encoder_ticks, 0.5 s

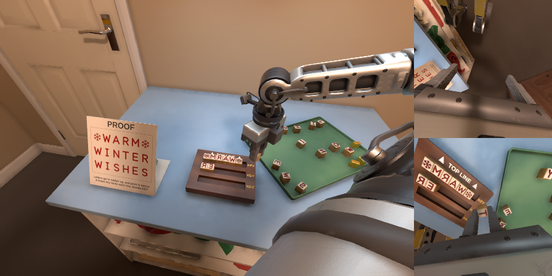R joints 11 96 -27 126 -95 74 32, 301 -377 82, 0 0 -100, 5 -100 0, 21. L joints -21 132 46 132 -49 76 -118, 283 189 277, 0 0 -100, 0 100 0, 110. Torso joints 355. Base. Head -37 43. Camera 106 -50 473, 58 -44 -68, -61 -79 0
2172,3138,1742,3484,968,2889,2414,21,1813,3554,2575,3555,1492,2915,706,110,355,0,0,2048,1622,2537

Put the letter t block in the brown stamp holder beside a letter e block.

2396,2772,1662,3455,806,3203,2144,12,1813,3554,2575,3555,1492,2916,706,110,355,0,0,2048,1623,2537
